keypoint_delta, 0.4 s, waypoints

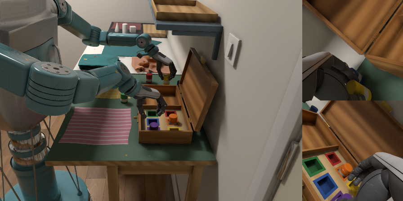R 24 492 754, 14 99 5, 93 -14 34, 40, tips 15 19 124, 21 74 125, 4 74 125. L 105 520 1147, 17 98 -6, -94 18 30, 25, tips 15 -26 124, 21 -65 125, 4 -68 125. Base. Camera 583, 2 50 87, 100 -5 0

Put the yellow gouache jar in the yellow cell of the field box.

R454499578498502496500498521t500497500i500503500m500504500 L492452458515498495488503504t501482495i499512497m500507498 B500500500
